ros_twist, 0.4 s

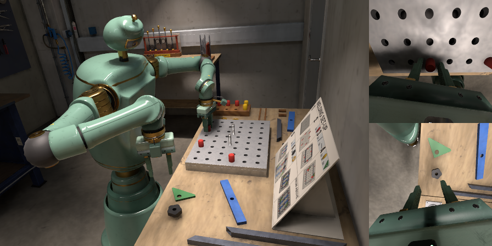R 360 -364 170, 1 0 -100, 93 36 1, 50. L 388 168 59, 0 0 -100, -25 -97 0, 38. Base. Camera 695 -1043 674, -30 86 -42, 95 28 -10

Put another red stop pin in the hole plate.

right_twist: {linear: {x: 0.000, y: 0.000, z: 0.000}, angular: {x: 0.00, y: 0.00, z: 0.00}}
right_gripper: {position: 0.050}
left_twist: {linear: {x: 0.000, y: 0.002, z: 0.035}, angular: {x: 0.00, y: 0.00, z: 0.00}}
left_gripper: {position: 0.034}
cmd_vel: {linear: {x: 0.000, y: 0.000}, angular: {z: 0.000}}
